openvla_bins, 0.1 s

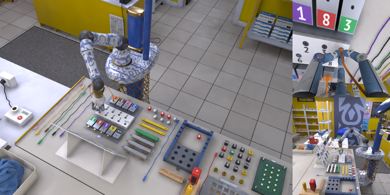R -323 81 1947, -9 65 76, -70 -58 41, 5, tips 0 -10 146, 10 6 146, -9 5 146. Base. Camera 2382, 4 -69 -72

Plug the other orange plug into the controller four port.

128 126 126 128 128 128 13 128 128 128 129 128 128 127 128 128 128 128 128
